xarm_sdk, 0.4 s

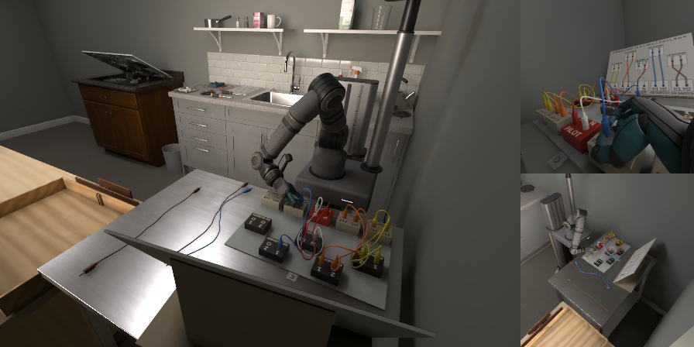R 371 2 141, -10 83 -55, 95 25 20, 11, tips 16 23 90, 14 57 91, 5 37 61. Base. Camera 1025 187 621, -78 -40 -49, -47 88 1
arm.set_servo_cartesian([370.9, 2.5, 141.4, 159.9, -54.0, 121.3])
arm.set_gripper_position(117)
arm.move_thumb(15.8, 23.0, 90.2)
arm.move_index(14.3, 56.7, 91.5)
arm.move_middle(5.5, 36.7, 61.1)
base.move(0.0, 0.0, 0.0)

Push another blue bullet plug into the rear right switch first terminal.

arm.set_servo_cartesian([384.5, -21.0, 192.2, 159.8, -54.0, 121.4])
arm.set_gripper_position(126)
arm.move_thumb(13.8, 22.0, 90.2)
arm.move_index(14.3, 57.4, 91.9)
arm.move_middle(5.5, 36.6, 62.5)
base.move(0.0, 0.2, 0.0)
